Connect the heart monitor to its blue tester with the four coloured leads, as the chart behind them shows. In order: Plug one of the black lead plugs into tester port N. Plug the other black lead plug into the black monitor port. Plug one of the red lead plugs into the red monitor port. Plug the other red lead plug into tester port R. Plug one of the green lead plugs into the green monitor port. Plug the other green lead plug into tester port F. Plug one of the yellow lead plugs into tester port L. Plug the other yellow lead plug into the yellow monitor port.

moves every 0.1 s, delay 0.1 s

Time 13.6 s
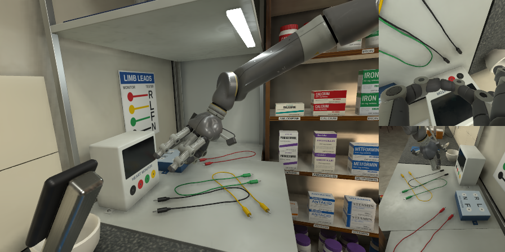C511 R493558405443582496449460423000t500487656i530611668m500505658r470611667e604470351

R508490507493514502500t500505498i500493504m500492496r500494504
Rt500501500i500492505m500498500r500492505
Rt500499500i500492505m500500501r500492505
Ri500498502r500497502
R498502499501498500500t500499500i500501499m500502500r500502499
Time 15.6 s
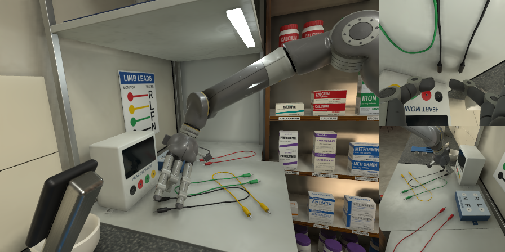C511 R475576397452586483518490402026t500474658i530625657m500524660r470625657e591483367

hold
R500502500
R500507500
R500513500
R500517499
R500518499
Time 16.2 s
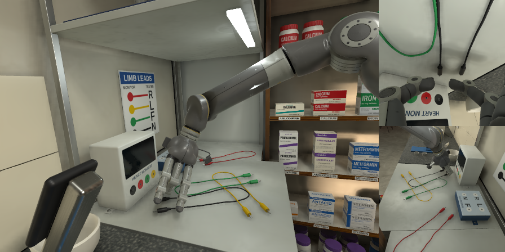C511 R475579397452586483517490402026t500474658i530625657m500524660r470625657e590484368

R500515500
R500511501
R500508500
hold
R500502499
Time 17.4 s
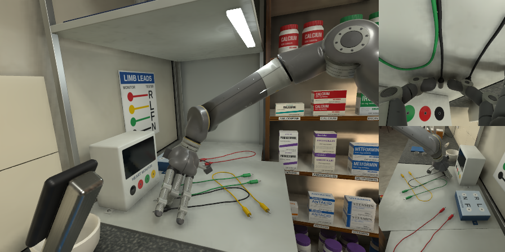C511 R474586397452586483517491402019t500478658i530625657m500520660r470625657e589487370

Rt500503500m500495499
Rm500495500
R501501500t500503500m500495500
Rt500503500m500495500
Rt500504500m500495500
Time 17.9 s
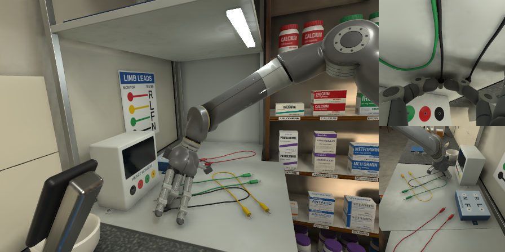C511 R475586397452586483517491402009t500481657i530625657m500513660r470625657e589487370

Rt500499500m500499500
Rt500502499i500497502m500495497r500498502
Rt500503499i500495504m500494497r500496504
Ri500495504r500495505
Rr500497503
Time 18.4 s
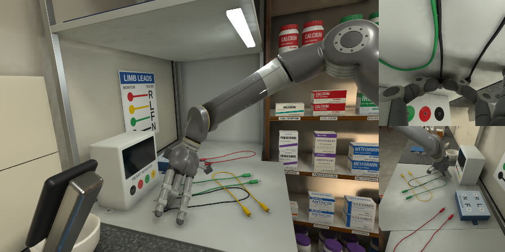C511 R475586397452586483517490402006t500482657i530621659m500511660r470623659e589487370

Ri500497503r500499501
hold
hold
R500499500
R500496500500501500500
R501490500500502500500
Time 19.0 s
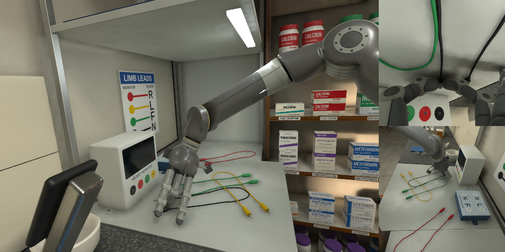C511 R475586397452586483517490402005t500482658i530619662m500511660r470621661e589487370

R504484501499504500500t500503498i500498502r500499500
R510477503497509500500t500505498i500496503m500493497r500498502e509485485
R515472504495515500500t500505497m500492496r500497502
R520469505492521500500t500506497i500499501r500494505
R524469508489525500500t500507497i500498501m500491495r500495504
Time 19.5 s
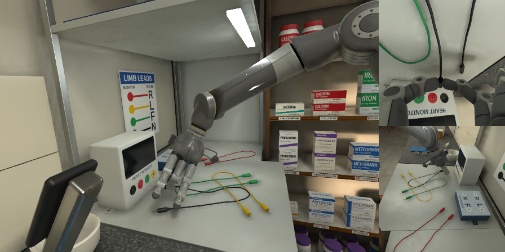C511 R480574399449585487498484401005t500482658i530615665m500511660r470618663e594480364

R526470511488528500500t500507496m500490494r500496503
R526471511487530501500i500499500m500489494r500500499
R524473512486531502500t500508495i500497501m500488493r500501499
R521476513485530503500r500499501
R518479514485529504500t500509495m500487492r500497502
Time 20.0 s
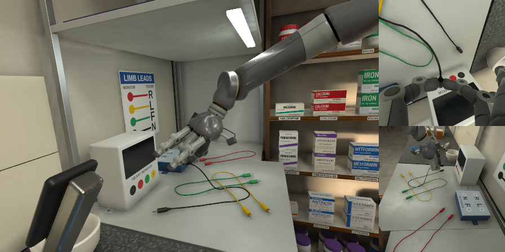C511 R493558405443582497447460425005t500482658i530612667m500511660r470615665e605469350

R516480516485529504500m500486492
R513482517484529505500
R510485517484529506500t500510494i500499501m500485491r500498501
R508487518484528506500
R505488519483527507500t500511493i500498502m500483490r500498501
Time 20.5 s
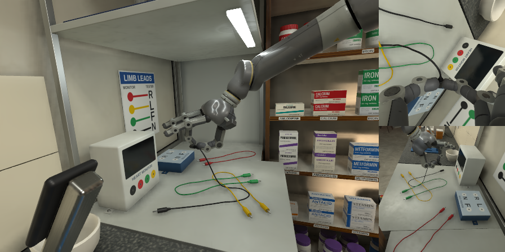C511 R501548415436576507424438479005t500483658i530610668m500511660r470610668e610465342

R503491521482527508500
R500493522482527509500t500512493i500498502m500482489r500498501
R497495522482527510500
R495498523482526511500t500513492i500498501m500481488r500498502
R492500524481525511500
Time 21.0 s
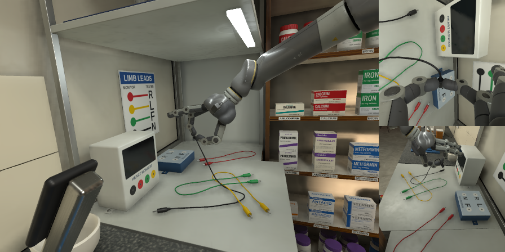C511 R500544427430569517441431541005t500483659i530608670m500511661r470608669e610466343

R490502526481525512500t500514491i500498501m500479487r500497502
R487503527481525513500
R485506527480524513500t500515491i500498501m500478486
R482508528480523514500t500515490i500497501m500478485r500498501
R479511529480522514500t500516490i500497502m500477484r500498501
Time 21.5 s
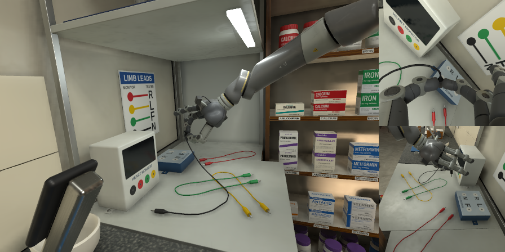C511 R493546442425561526486448584005t500483659i530605671m500511661r470604672e605470351

R477513530480521515500
R476515529481520515500t500517489i500498501m500476483r500498501
R480515525484516513500
R483514519487512510500t500517488i500498501m500474482r500497501
R488511513492509507500e490512512
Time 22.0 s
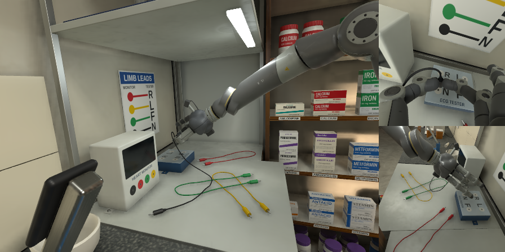C511 R481553457421552533528484595005t500483659i530601673m500511661r470602673e596479364

R492509507496505505500t500519488i500498501m500472480r500497501e494507507
R497505503498502503500i500497502r500498501e498504504
Rt500516490i500494503m500476484r500495503e501501502
Rt500512493i500493503m500481488r500493503
Ri500495502m500483490
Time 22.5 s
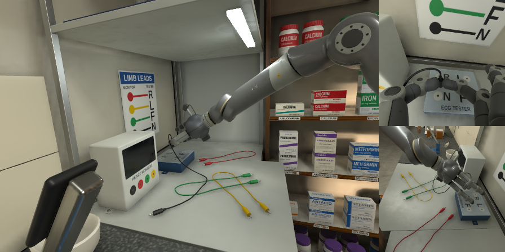C511 R478557461420550534535492593005t500483659i530597675m500511661r470597675e593483368

R500501499r500498501
R501505499501501499500t500511493
R502510498
R502516496501500499500
R503519497502500499500
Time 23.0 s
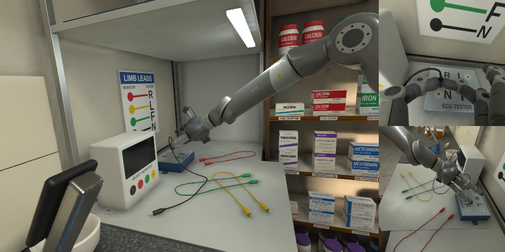C511 R479560460421550536536491593005t500483659i530594677m500511662r470594677e593483368

R502516498
R501512499
R501509500
R500508500
R500506501
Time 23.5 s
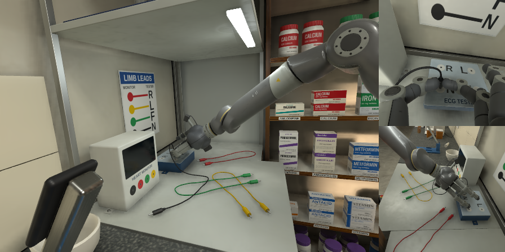C511 R480567459422550536536489593005t500483659i530594677m500511662r470594677e595485372

R501506502i500501500r500501500
R501507502t500513492m500479487
R501507501t500515491m500476484
Rt500517490m500474482
Rt500519488m500471479
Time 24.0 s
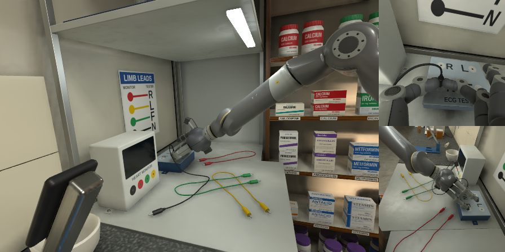C511 R480570460421550536536489593005t500483659i530595677m500511662r470595676e595487373

Rt500520486m500469476
Rt500521486m500467475
Rt500516490m500474482
R500501501t500506497m500490495
Rt500499500m500501500
R500500501t500498500m500502500
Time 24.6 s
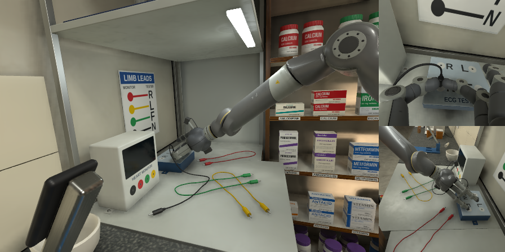C511 R480570460421550536536489593004t500483659i530595677m500511662r470595676e595487373

Rt500496500m500504500
R499496501499500501500t500495500m500505500
R498493501497500501500t500498499i500515492m500505499r500507496
R496492502497500501500t500500499i500518490r500520489
R495492503498500502500i500517490m500501499r500520488
